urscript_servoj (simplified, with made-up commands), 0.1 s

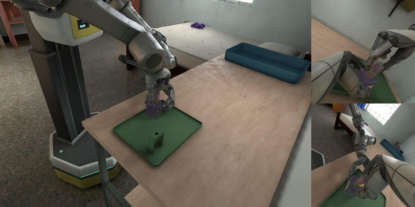R joints 97 71 -111 123 115 -24 -34, 534 -185 98, 0 1 -100, 13 99 1, 28, tips 13 17 134, 17 75 135, 7 48 68, -12 46 61. L joints 40 25 -55 97 -149 25 -87, 539 -177 50, -11 -92 -38, -99 12 0, 57, tips 12 -12 133, 26 -86 135, 7 -85 135, -11 -84 132. Torso joints 683. Camera 702 -732 478, -23 77 -59, 94 34 8
right: servoj([1.6861, 1.2391, -1.9411, 2.1524, 2.0027, -0.4206, -0.5968])
right: rq_move(186)
right: set_thumb([0.013, 0.017, 0.134])
right: set_index([0.017, 0.075, 0.135])
right: set_middle([0.007, 0.048, 0.068])
right: set_ring([-0.012, 0.046, 0.061])
left: servoj([0.7040, 0.4435, -0.9682, 1.6981, -2.5960, 0.4301, -1.5139])
left: rq_move(114)
left: set_thumb([0.012, -0.012, 0.133])
left: set_index([0.026, -0.086, 0.135])
left: set_middle([0.007, -0.085, 0.135])
left: set_ring([-0.011, -0.084, 0.132])
set_torso([0.683])

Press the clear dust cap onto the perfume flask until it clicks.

right: servoj([1.7273, 1.2689, -1.9110, 2.1649, 2.0498, -0.4727, -0.5986])
right: rq_move(157)
right: set_thumb([0.012, 0.012, 0.134])
right: set_index([0.016, 0.088, 0.136])
right: set_middle([0.007, 0.047, 0.077])
right: set_ring([-0.012, 0.045, 0.067])
left: servoj([0.7122, 0.4923, -0.9614, 1.7416, -2.5646, 0.4376, -1.5095])
left: rq_move(75)
left: set_thumb([0.011, -0.005, 0.133])
left: set_index([0.025, -0.097, 0.135])
left: set_middle([0.007, -0.096, 0.135])
left: set_ring([-0.011, -0.097, 0.132])
